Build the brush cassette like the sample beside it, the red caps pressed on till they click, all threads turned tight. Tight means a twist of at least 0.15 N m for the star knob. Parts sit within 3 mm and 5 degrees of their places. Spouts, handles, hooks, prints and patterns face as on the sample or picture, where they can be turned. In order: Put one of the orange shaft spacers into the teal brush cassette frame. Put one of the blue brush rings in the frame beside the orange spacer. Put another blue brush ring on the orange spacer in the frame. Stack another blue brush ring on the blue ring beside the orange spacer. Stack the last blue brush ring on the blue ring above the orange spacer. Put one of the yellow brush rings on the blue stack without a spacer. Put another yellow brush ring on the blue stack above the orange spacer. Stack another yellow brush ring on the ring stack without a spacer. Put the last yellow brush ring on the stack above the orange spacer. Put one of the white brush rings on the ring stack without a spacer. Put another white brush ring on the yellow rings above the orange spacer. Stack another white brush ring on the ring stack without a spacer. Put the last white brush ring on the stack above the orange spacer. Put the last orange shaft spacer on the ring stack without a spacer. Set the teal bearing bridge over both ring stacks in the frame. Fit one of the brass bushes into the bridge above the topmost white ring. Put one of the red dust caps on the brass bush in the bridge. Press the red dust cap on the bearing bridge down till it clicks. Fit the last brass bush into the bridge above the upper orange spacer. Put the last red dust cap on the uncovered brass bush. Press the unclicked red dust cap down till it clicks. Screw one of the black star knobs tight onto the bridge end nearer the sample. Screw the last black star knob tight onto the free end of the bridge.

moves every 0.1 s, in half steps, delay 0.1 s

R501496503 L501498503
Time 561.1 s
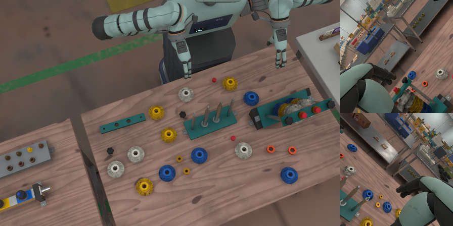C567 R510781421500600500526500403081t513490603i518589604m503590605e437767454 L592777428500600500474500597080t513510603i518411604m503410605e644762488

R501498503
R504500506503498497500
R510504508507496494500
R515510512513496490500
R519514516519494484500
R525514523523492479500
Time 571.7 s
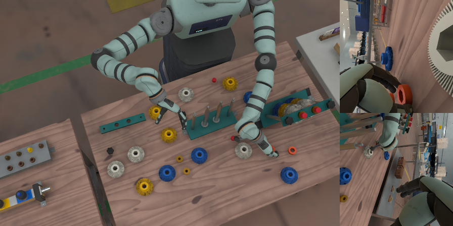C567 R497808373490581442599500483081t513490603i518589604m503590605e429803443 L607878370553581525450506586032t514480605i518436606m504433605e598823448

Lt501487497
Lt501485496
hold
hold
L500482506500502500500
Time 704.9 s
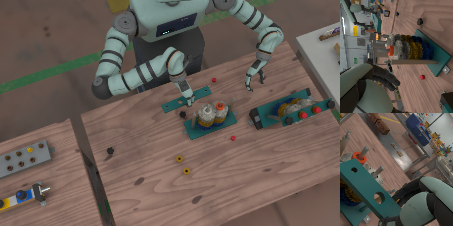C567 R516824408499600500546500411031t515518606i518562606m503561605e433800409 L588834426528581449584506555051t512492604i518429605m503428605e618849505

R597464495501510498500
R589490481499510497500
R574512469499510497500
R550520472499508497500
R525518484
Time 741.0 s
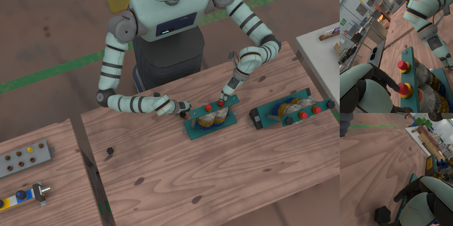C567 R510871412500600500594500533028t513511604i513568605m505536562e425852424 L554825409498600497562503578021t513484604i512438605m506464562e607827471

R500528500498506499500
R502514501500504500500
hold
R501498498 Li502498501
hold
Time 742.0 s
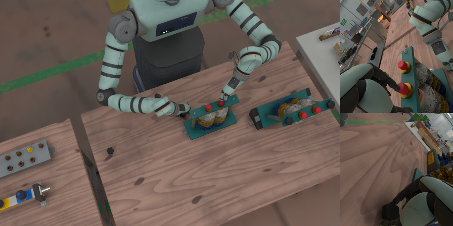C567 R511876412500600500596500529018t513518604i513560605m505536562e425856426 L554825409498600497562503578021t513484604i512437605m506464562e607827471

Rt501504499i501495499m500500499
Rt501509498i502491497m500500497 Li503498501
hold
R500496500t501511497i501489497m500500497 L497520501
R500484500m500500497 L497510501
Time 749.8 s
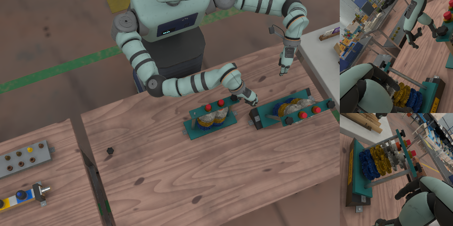C567 R573829403500600500591500459027t518515604i513574605m505536562e482812416 L609814434500600500507500600021t513484604i513437605m506464562e631814511

R469498518t496487500
R482496530t500489499
R495496535t503492499
R510496530t505496500
R522498519t506499501
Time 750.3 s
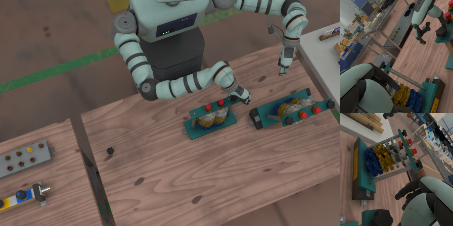C567 R567829407500600500591500459041t507501603i513574605m505536562e477813413 L608813434500600500507500600021t513484604i513437605m506464562e631814511

R526498506t505503501
R526498493t503506501
R519498479t501508500
R507498471t498509500
R491498469t496508500
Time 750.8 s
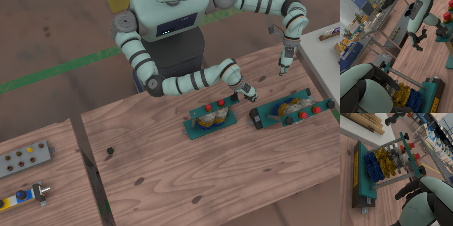C567 R574829408500600500591500459042t519501604i513574605m505536562e484812416 L609813434500600500507500600021t513484604i513437605m506464562e631814511

R479498470t494504500
R479498481t492499500
Rt492495500
R493498502t494494500
R497498503t496493500
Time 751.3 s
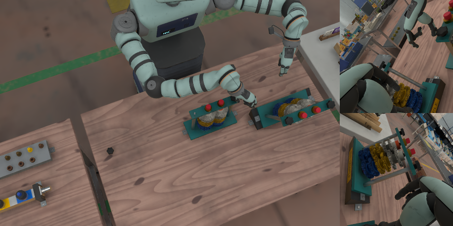C567 R573829403500600500591500459030t513512604i513574605m505536562e482812416 L609813433500600500507500600021t513484604i513437605m506464562e631814511

Rt498493500
Rt500493500
Rt502493500
Rt503494500
R492496503t504494500
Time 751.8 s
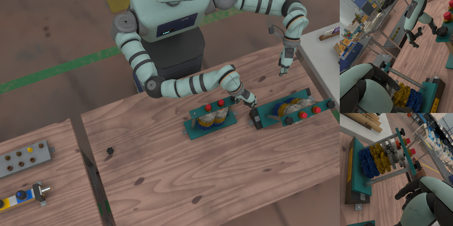C567 R573829403500600500591500459035t508508604i513574605m505536562e482812416 L609813433500600500507500600021t513484604i513437605m506464562e631814511

R481498505t505494500
R471498508t506494500
R470496516t507494500
R479496526t508496500
R494496532t508498500
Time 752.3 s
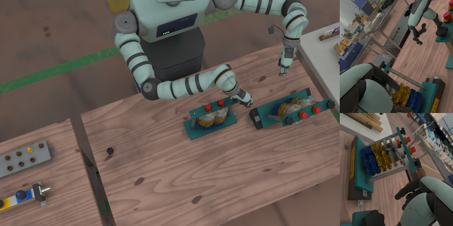C567 R568830404500600500591500459040t509503604i513574605m505536562e478813414 L609813433500600500507500600021t513484604i513437605m506464562e631814511

R507498531t506501500
R521498523t506503500
R525494518t506505501
R515488521t504507501
R505482521t500507500
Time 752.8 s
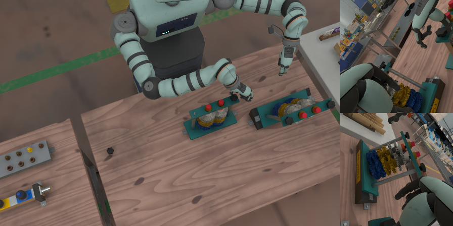C567 R570829410500600500591500459043t516500604i513574605m505536562e480813415 L608813434500600500507500600021t513484604i513437605m506464562e631814511

R495478507t497503500
R485478494t496500500
R463488485
R448502484t498499500e461522485
R460516493
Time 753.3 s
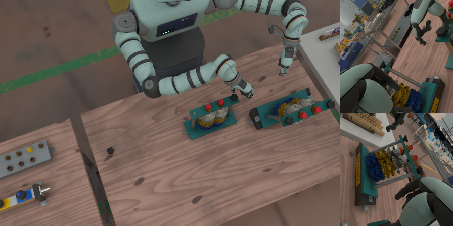C567 R568826411500600500591500459037t514505604i513574605m505536562e478810414 L609813434500600500507500600021t513484604i513437605m506464562e631814511

R478520500t499500500
R492512503
hold
hold
hold
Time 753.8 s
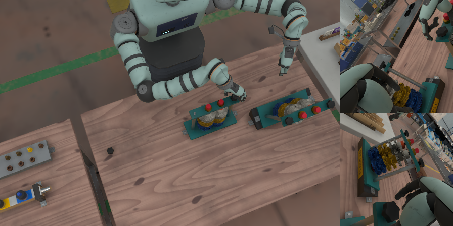C567 R563830410500600500591500459037t513505604i513574605m505536562e474815412 L609813434500600500507500600021t513484604i513437605m506464562e631814511

hold
R496496500500466500500t500501500i500498500
R497496501500434500500t500506500i500493500
R497498501500424500500t500512500i500487500
R497498501500422500500t500511500i500488500
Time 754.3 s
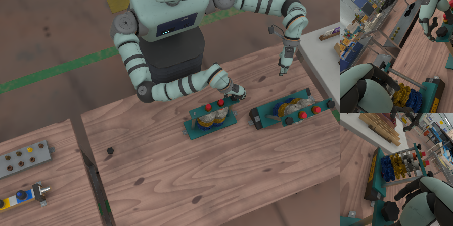C567 R563829410500600500599500490032t513508605i513569605m505536562e474817412 L609813434500600500507500600021t513484604i513437605m506464562e631814511

R497496501500422500500t500510500i500488500
R499496504501426498500t500509500i500489500
R497498503499454497500t500509500i500501500
Rt500502499i500495498
Rt500512496i502485495m500500498
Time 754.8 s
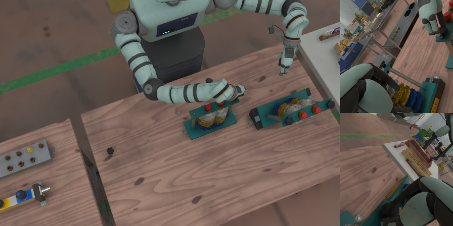C567 R563830410501600500589499546015t513520605i513559606m505536562e480817415 L609813434500600500507500600021t513484604i513437605m506464562e631814511

Rt502520493i504475491m500500497
R497496501t502522492i505474490
R497496501500500500500t502524491i504473489m500500497
hold
Rm500500497
hold
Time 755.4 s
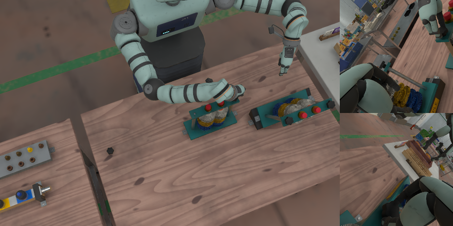C567 R563830410500600500589500546012t513521604i512556605m506536558e480817415 L609813434500600500507500600021t513484604i513437605m506464562e631814511

hold
R496496500500532500500m500500498e489510496
R496496500499564502500
R496496500500574500500
R496496499500574500500m500501498
R496496499500574500500e486488492
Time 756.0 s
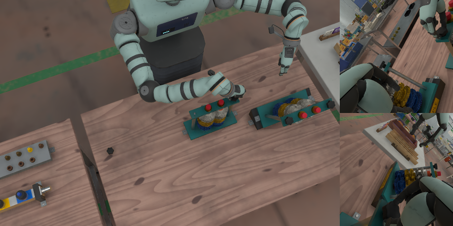C567 R563830410500600500599500510012t509521604i513556605m506536555e475818413 L609813434500600500507500600021t513484604i513437605m506464562e631814511

R494496498500576500500t509524492i504475490
R494496498500576500500
R494496498498576499500
R493496497498576499500t513525492
R491496496500574500500
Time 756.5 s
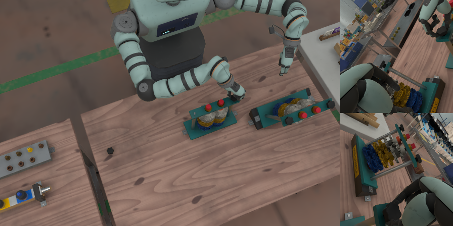C567 R564830410500600500583500444012t504521603i513555605m506537553e474811412 L609813434500600500507500600021t513484604i513437605m506464562e631814511

R491496496499558502500t517525491e527470513
R490494498497538501500
R489494500498530499500t519526491
R493496502500492500500
Rt521526491
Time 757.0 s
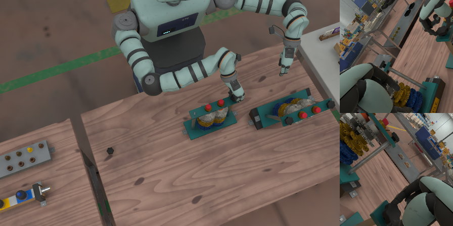C567 R564830410501600500550500414012t502522603i514555605m506537553e479803414 L609814434500600500507500600021t513484604i513437605m506464562e631814511

R493496502
hold
hold
R495494502t512515497i501486496
R495490502t501501500i500499500
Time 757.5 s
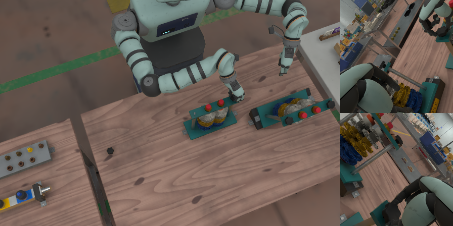C567 R564830410500600500559500419013t505521603i514556605m506537553e478805414 L609813434500600500507500600021t513484604i513437605m506464562e631814511

R495484502500502500500t500499500i500501500
R493476502500498500500t501499500i500501500
R489470500500494500500t501498500i500501500
R481470495500494500500t500497500i500501500
R453476482500504500500t502492500i499507499m500499503
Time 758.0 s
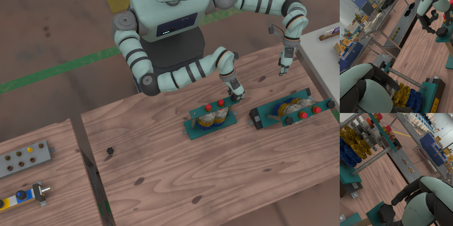C567 R563826410500600500560500420016t505519603i514558606m506537553e478803414 L609813434500600500507500600021t513484604i513437605m506464562e631814511

R427480474500514500500t505492501i499508500m500499506
R410482467500518500500t506495501m500499507
R400484463502518501500t505498501m500500505
R399490463502518501500m500500504
R400498463499518502500t502500500e417504491
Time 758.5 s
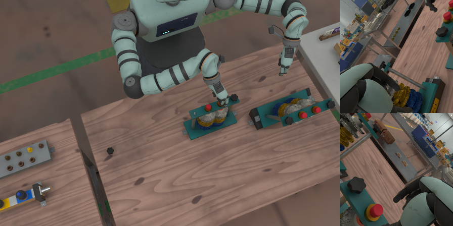C567 R543821402501600500551500414028t510511604i513566606m506536560e460799409 L609813434500600500507500600021t513484604i513437605m506464562e631814511

R399506463499518502500e418512496
R399514463501518503500e414514501
R400522463502516501500
R402528464500514500500
R405534467499514502500
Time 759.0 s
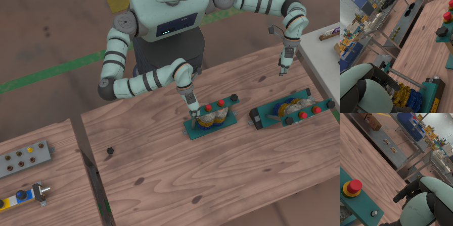C567 R517824391501600500537500407028t512511604i513567606m506536562e435801408 L609813434500600500507500600021t513484604i513437605m506464562e631814511

R406538470501514503500
R406538472501512503500
R406538472500512500500e422528534
R407540474500510500500
R405540478499508502500
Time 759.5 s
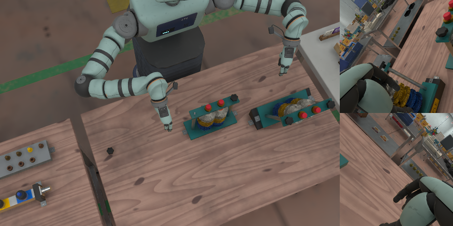C567 R491835382501600500525500403028t512511604i513567606m506536562e412807416 L609813434500600500507500600021t513484604i513437605m506464562e631814511

R405538480499508502500
R405538480500508500500
R405538480500508500500
R405538480499506502500
R406538483499506502500
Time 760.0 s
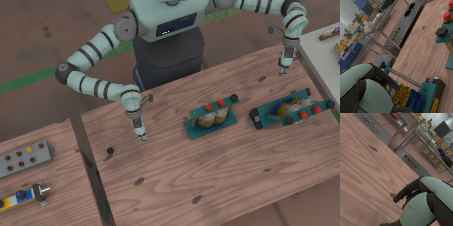C567 R464847376501600500518500402028t512511604i513567606m506536562e392807431 L608813434500600500507500600021t513484604i513437605m506464562e631814511

R405540485
R406542483500504500500
R410544484
R420548486
R435550490
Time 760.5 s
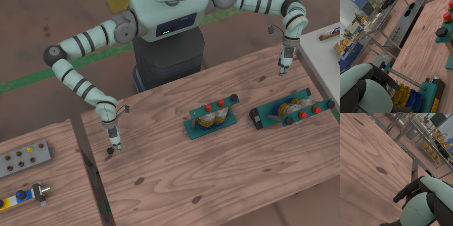C567 R438859371500600501514501401028t512511604i513567606m506536562e383797444 L608813434500600500507500600021t513484604i513437605m506464562e631814511

R457542494
R479530498
R493514502
hold
R501496503
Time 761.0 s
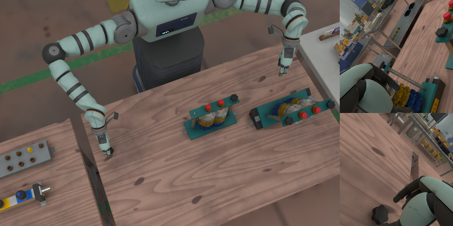C567 R428870369500600500514500401028t512511604i513567606m506536562e382798446 L608813433500600500507500600021t513484604i513437605m506464562e631814511

hold
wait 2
R501496503
R503496503
hold
R501496503
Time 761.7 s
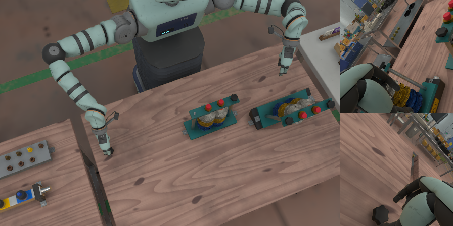C567 R429869369500600500514500401028t512511604i513567606m506536562e382798446 L608813433500600500507500600021t513484604i513437605m506464562e631814511

hold
hold
R499510502
R499524502
R501530503
R499528502
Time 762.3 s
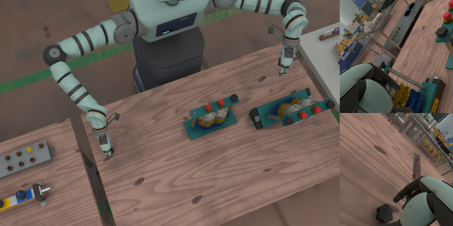C567 R429873369500600500514500401028t512511604i513567606m506536562e381800445 L608813433500600500507500600021t513484604i513437605m506464562e631814511

R499514502500498500500
hold
hold
Rt500503500i499497500
R499498502t500509500i499491500
Rt500512500i500487500
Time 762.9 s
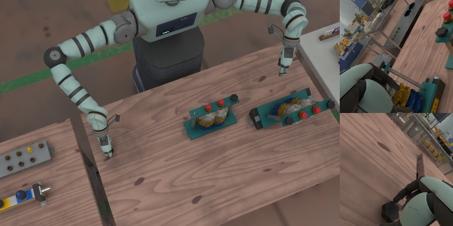C567 R429876369500600501515501401027t512512604i513566606m506536562e381803445 L608813434500600500507500600021t513484604i513437605m506464562e631814511

Rt500512500i500493500
Rt501500500i500496499
Rt501503499i501493498m500501499
Rt501507498i502488497m500500498
Rt501511497i502489497m500500497
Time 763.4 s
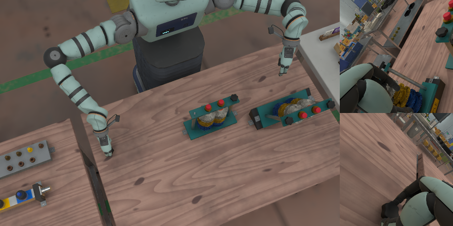C567 R429877369500600501515501401015t513519605i512557605m506536562e381803445 L608813433500600500507500600021t513484604i513437605m506464562e631814511

R501494503t500511497
R503482503t500512497i501489497m500500497
R509468505498496499500
R534456511498486499500t501511498m500500497
R561448519500478500500
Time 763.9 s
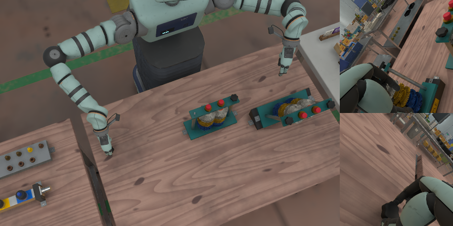C567 R430873369500600500516500401014t512520604i512556605m506536558e381801445 L608813433500600500507500600021t513484604i513437605m506464562e631814511

R579442522500472500500
R587438523500470500500m500500498
R589438524500470500500
R587438523500470500500
R587438523501470498500m500501498
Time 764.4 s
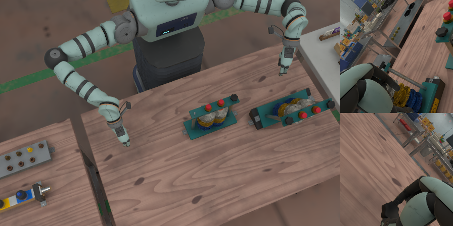C567 R451858374499600500541500409014t513519604i512555605m506536555e384801441 L608813433500600500507500600021t513484604i513437605m506464562e631814511

R588436521501470498500
R588438521501470498500
R587440523500472500500
R591442525500472500500
R592448527501472498500
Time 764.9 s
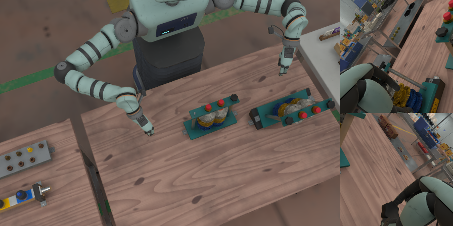C567 R476842380500600500565500424014t513519604i512555605m506537553e394808429 L608813433500600500507500600021t513484604i513437605m506464562e631814511

R594452528501472498500
R595454531500472500500
R595456533498474499500
R595460533499474497500
R591468531501476498500
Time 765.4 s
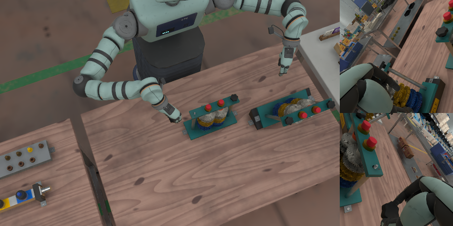C567 R502829388499600500582500443014t513519604i512555605m506537553e414808415 L609813433500600500507499600021t513484604i513437605m506464562e631814511

R583476528501478498500
R559490521499484497500
R532504512499490497500
R512504507
hold
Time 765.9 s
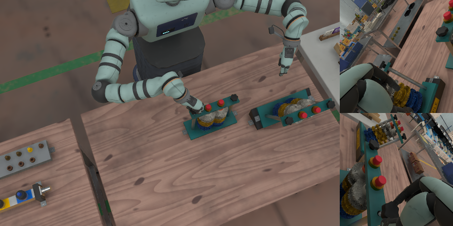C567 R521825394500600500591500459014t513519604i512555605m506537553e431808409 L609813434500600500507500600021t513484604i513437605m506464562e631814511

hold
hold
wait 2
R496498500
hold
hold
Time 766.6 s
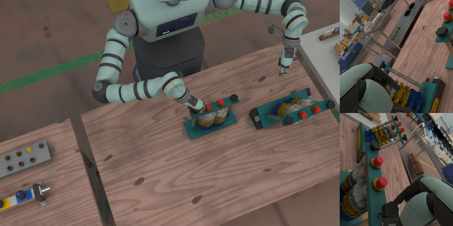C567 R522826394501600500591499459014t513519604i512555605m506537553e431808409 L609813434500600500507500600021t513484604i513437605m506464562e631814511

R497496503
hold
hold
R498502499
R498508499
R500510500
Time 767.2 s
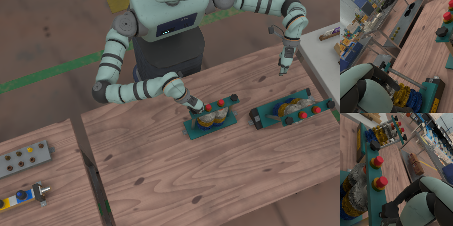C567 R522826394501600500591499459014t513519604i512555605m506537553e431808409 L609813434500600500507500600021t513484604i513437605m506464562e631814511

R499508502
R497504501
hold
hold
R507496503t500508498i501491498
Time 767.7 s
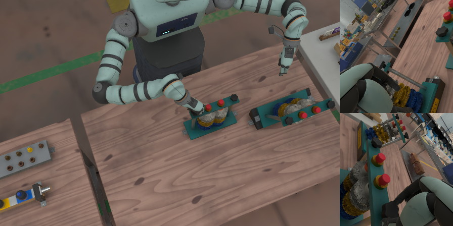C567 R522828394501600500591499459014t513520604i512556605m506537553e431810409 L609813434500600500507500600021t513484604i513437605m506464562e631814511

R516496502t500503499i500497499
R523496507t501501500i500502500
R531498510t501502500i499504501
R536498501499500502500t501504500i499505501
R538498491t499505499i500504500
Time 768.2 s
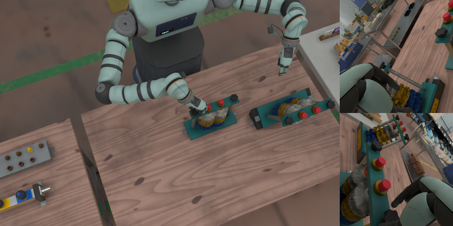C567 R526828395500600500591500459023t513511605i512556605m506537553e435809408 L608813434500600500507500600021t513484604i513437605m506464562e631814511

R530500477t496504499i500507500m500500502
R515498467t495496499i501512500m500499505
R498496467t494488500i500513500m500500505
R484496475t494486500m499500505
R473498487t495485499m499500505
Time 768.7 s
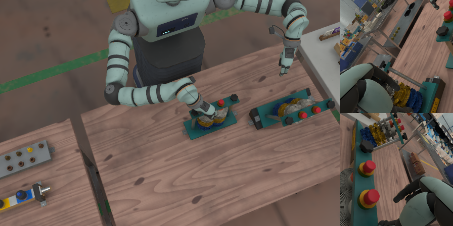C567 R533828389499600500591501459027t514513604i513569606m506537557e442809407 L609814433500600500507500600021t513484604i513437605m506464562e631814511

R467498502t498485499
R469498518t501487499
R479496526t503492499
R495496530t504497499m500500501
R508498529t503504501
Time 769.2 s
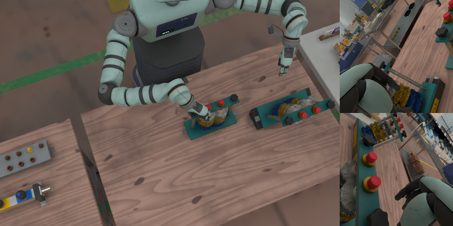C567 R526828390500600499591500459046t509496604i512573606m505537562e436810408 L608813434500600500507500600021t513484604i513437605m506464562e631814511

R520498521t502508501
R526498510t501508501
R526498495t501510501
R522498481t499510501
R511498472t497510500e520514499
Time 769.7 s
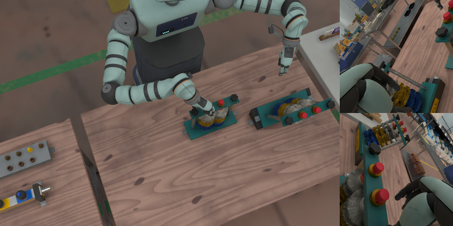C567 R531828394499600500591500459043t516499604i512573606m505537562e441809407 L609813434500600500507500600021t513484604i513437605m506464562e631814511

R494500466t494507500
R479500472
R468498483t493498500
R465498501t494494500
R468498516t497492500
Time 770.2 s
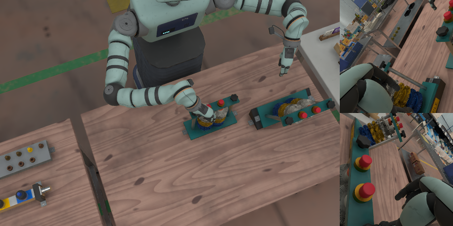C567 R530829387499600500591501459028t512514604i512573606m505537563e441810407 L609814433500600500507500600021t513484604i513437605m506464562e631814511

R481496527t500491500
R494496532t503492500
R509498531t506495500
R521498523t508499500
R528498511t508503501
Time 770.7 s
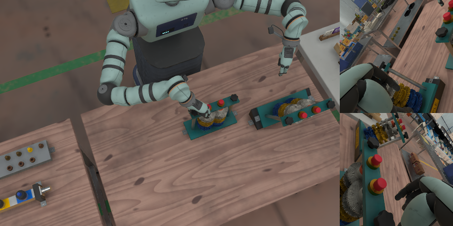C567 R527829393500600499591500459042t507500604i512573606m505537563e436810408 L608813434500600500507500600021t513484604i513437605m506464562e631814511

R532498495t505506500
R524498482t501507500
R511498472t498508500
R493498469
R481498471t492502500
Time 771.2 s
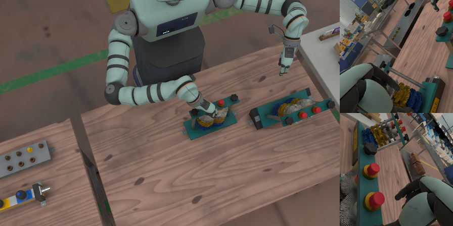C567 R534829391499600500591501459037t520506604i512573606m505537563e443810407 L609813434500600500507500600021t513484604i513437605m506464562e631814511

R481500482t491498501
Rt491494501
Rt495492500
Rt497492500
Rt500492499
